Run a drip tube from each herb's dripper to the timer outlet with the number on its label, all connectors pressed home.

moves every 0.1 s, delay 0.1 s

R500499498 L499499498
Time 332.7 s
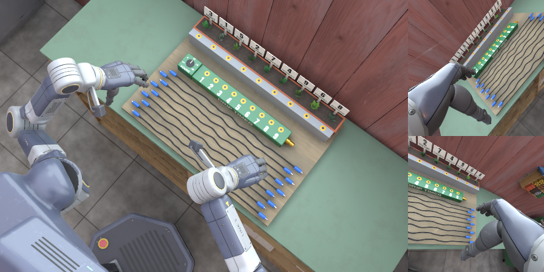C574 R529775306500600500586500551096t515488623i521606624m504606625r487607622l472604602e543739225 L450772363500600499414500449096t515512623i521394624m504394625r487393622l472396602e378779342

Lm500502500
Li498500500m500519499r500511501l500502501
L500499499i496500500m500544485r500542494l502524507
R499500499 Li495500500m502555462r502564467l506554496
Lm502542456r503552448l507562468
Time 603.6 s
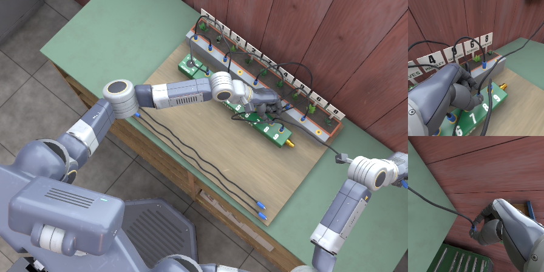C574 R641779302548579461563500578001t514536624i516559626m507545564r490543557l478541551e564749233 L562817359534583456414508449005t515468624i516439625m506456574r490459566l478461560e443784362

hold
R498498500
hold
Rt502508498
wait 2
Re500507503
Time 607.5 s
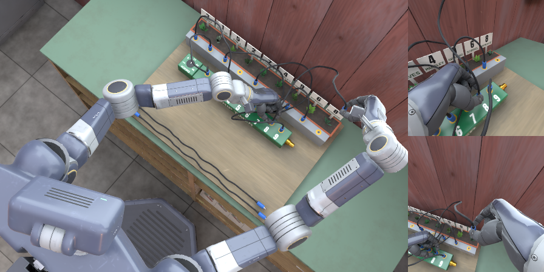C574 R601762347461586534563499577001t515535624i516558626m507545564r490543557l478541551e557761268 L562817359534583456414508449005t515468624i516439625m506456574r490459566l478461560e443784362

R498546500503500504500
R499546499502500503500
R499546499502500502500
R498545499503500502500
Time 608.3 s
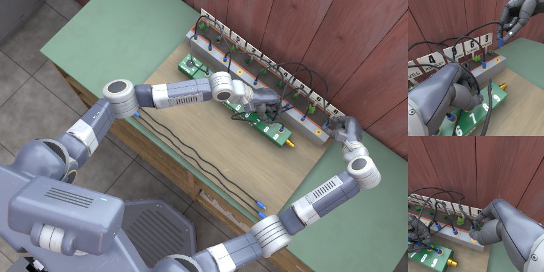C574 R600801348453579539563499577001t515535624i516558626m507545564r490543557l478541551e550787264 L562817359534583456414508449005t515468624i516439625m506456574r490459566l478461560e443784362

R498516500
R498510499
R498505499
hold
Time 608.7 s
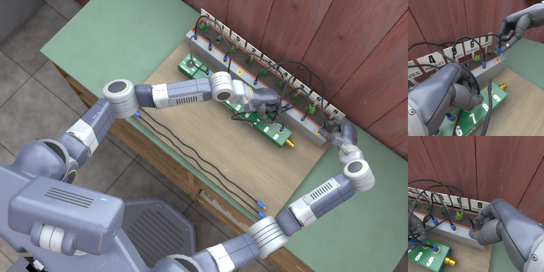C574 R600807348452578540563499577001t515535624i516558626m507545564r490543557l478541551e548791263 L562817359534583456414508449005t515468624i516439625m506456574r490459566l478461560e443784362

R499499500
hold
hold
R497501500498500496500
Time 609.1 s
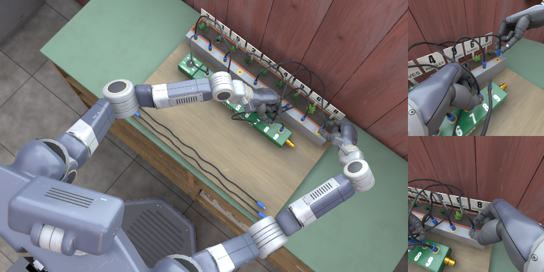C574 R600808348452578540563499577001t515535624i516558626m507545564r490543557l478541551e548791263 L562817359534583456414508449005t515468624i516439625m506456574r490459566l478461560e443784362

R497503500497500494500e500503497
R497505500498500496500
R498504499
R498503500
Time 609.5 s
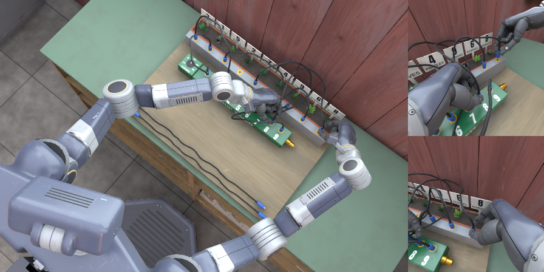C574 R600810348457582538563498577001t515535624i516558626m507545564r490543557l478541551e548792262 L562817359535583456414508449005t515468624i516439625m506456574r490459566l478461560e443784362

R499503500
R498503499
R498503499
Rt500510497
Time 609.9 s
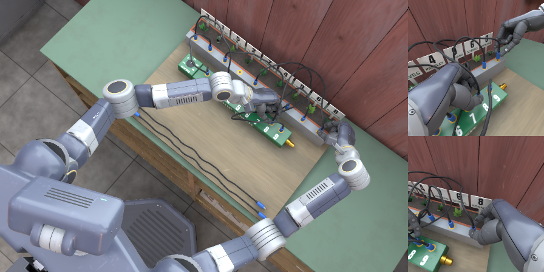C574 R600811348457582538563497577001t516535624i516558626m507545564r490543557l478541551e547793262 L562817359535583456414508449005t515468624i516439625m506456575r490459566l478461560e443784362

Rt500512496i502489496
Rt500514495i502487496l500501500
Rt500515495i502486495
R498502499t501519493i504481493
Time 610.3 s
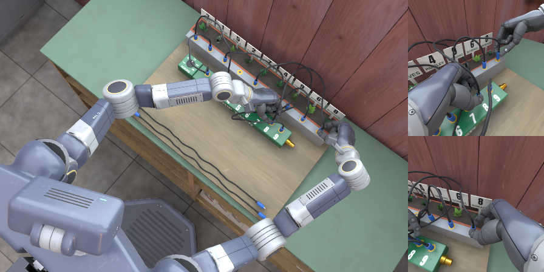C574 R600811348457582538563497577001t516536624i516558626m507545564r490543556l478542551e547793262 L562817359535583456414508449005t515468624i516439625m506456574r490459566l478461560e443784362

R498503499t502527488i505472487l501500500
R498504499t502528487i505471486
R498505499t502528487
R498507499m500501499r500501499
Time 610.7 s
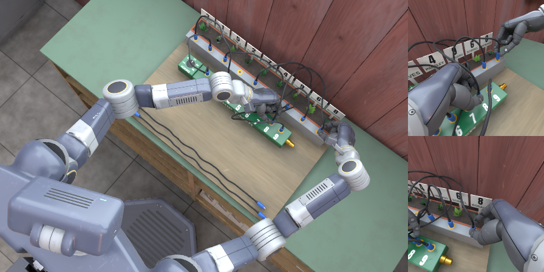C574 R600811348457582538563497577000t515537624i517558626m507544563r490543556l478542551e547793262 L562817359535583456414508449005t515468624i516439625m506456575r490459566l478461560e443784362

R498509499
R498510499
hold
hold
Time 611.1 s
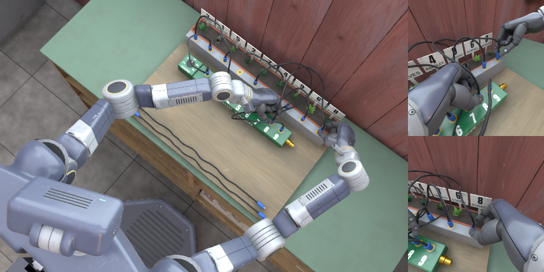C574 R600812348458582539564496577000t516537624i516558626m507545563r490543556l478542551e547793262 L561817359535583456414508449005t515468624i515439625m506456575r490459566l478461560e443784362

R497506499
R497503500
R498501500
R497500500
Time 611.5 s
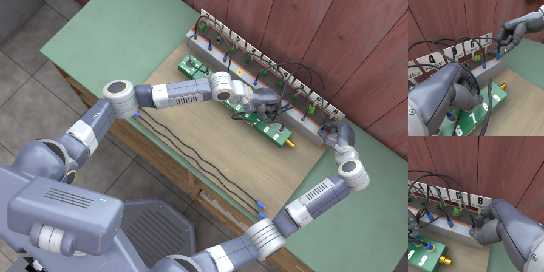C574 R600812348457582538564497577000t516537624i516558626m507545563r490543556l478542551e547793262 L562817359535583455414508449005t515468624i515439625m506456574r490459566l478461560e443784362

hold
R498500499
R498500499
hold
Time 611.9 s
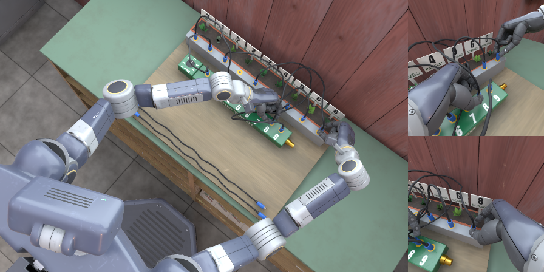C574 R600812348457582538563497577000t515537624i516558626m507545563r490543556l478542551e547793262 L562817359535583456414508449005t515468624i515439625m506456574r490459566l478461560e443784362

Rt502521491i504477490
Rt500507498i501492498
Rt500499500i499501500
Rt500498500i499502500
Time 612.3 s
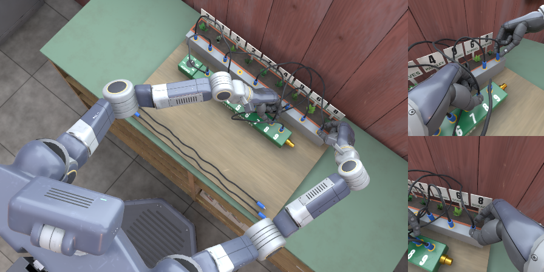C574 R600812348457582538563498577001t515536624i516559626m507545563r490543556l478542551e547793262 L562817359535583456414508449005t515468624i515439625m506456574r490459566l478461560e443784362

Rt500497500i499503500
hold
hold
Ri500500499m500500502r500499502l500499501
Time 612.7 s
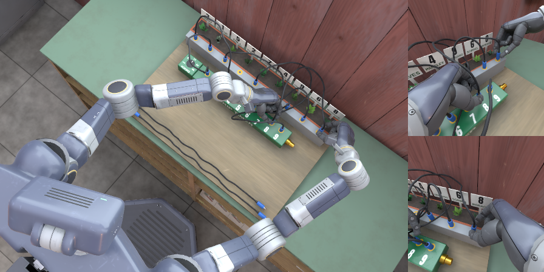C574 R600812348457582538563498577005t515533624i515562626m507545563r490543556l478542551e547793262 L562817359534583455414508449005t515468624i515439625m506456574r490459566l478461560e443784362

R498497500501500499500m500498504r500498503l500498503
R498494499503500497500m500498508r500498507l500499503
R497491498504500496500
R497492498503500497500r500499504l500500502
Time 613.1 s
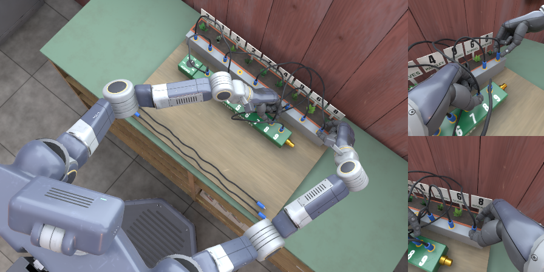C574 R600811348459582540563494577005t515533624i515562625m507543568r490541561l478540554e547794262 L562817360535583455414508449005t515468624i516439625m506456574r490459566l478461560e443784362

Rm499500502
R498499500m499500502r500500502l500500502
Rr500500502
Rm500500502l500500502
R501499501m500500502r500500501
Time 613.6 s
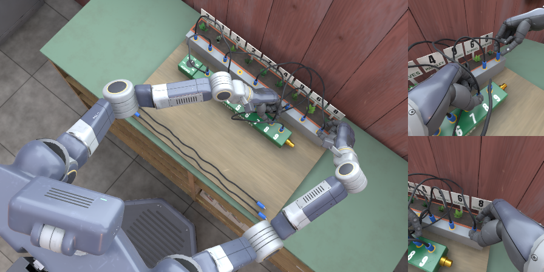C574 R600810348461582541563491577004t515533624i515562625m506543572r490541564l478540556e546796261 L562817359535583456414508449005t515468624i515439625m506456574r490459566l478461560e443784362

R503498501t500503500i500496500r500500501l501499503
hold
R499499500t500503500i501495500
Rt500503500i501495500
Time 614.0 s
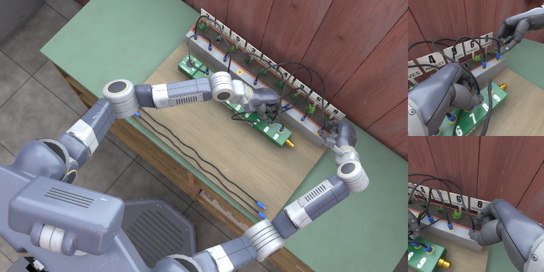C574 R601809348461582541563492577001t515535624i516559625m506543574r490541566l479539559e547795261 L562817359535583456414508449005t515468624i515439625m506456574r490459566l478461560e443784362

Rt500503500i501495500
Rt500499500i500498500
Rt500504499i500494498r500500499l500500499
Rt500509497i501490496m500500497r500500497l500500497
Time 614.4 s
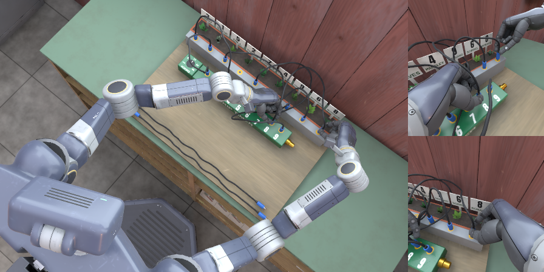C574 R601809348461582541563491577000t515536624i516556626m506543574r490541566l479539560e546795261 L562817359535583456414508449005t515468624i515439625m506456574r490459566l478461560e443784362

hold
R498500499m500500497r500500497l501500497
R497500499t500509497m500500497r500500497l501501498
R496502498m500500497l501501498
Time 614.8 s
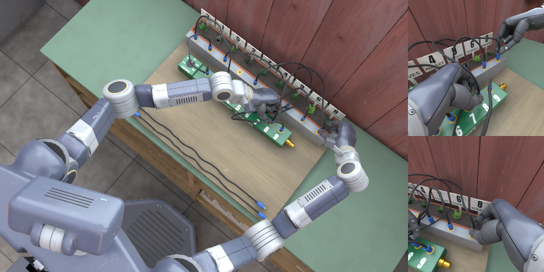C574 R601809348461582541563491577000t515537624i516555625m506543571r490540563l479539557e546795261 L562817359535583456414508449005t515468624i515439625m506456574r490459566l478461560e443784362

R496505498m500500497r500500497l500500498
R497507498t501510497i502490497m500500497l500500498
R497508499t501511497i502489496m500500497r500500497l500500498
R498508499m500500497l500501498
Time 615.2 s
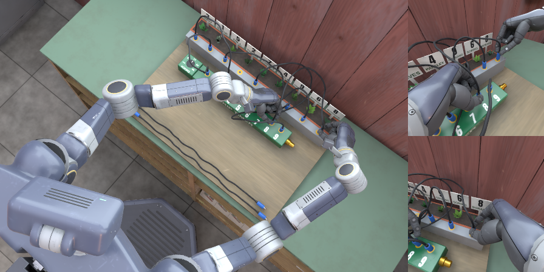C574 R600810348461582542563491577000t516537624i516555625m506543568r491540560l479540554e546796261 L562817359535583456414508449005t515468624i515439625m506456575r490459566l478461560e443784362

Rm500500497r499501498
R498507500m500501498l500501499
hold
Rm500501499r500501499l500501499
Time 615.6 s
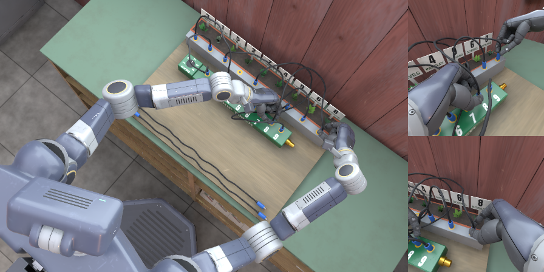C574 R600810347461582542563490577000t517537624i517554625m506544564r490541557l479541552e546796261 L562817359535583456414508449005t515468624i515439625m506456575r490459566l478461560e443784362

hold
R497508500
R497509500r500501499
R497512499
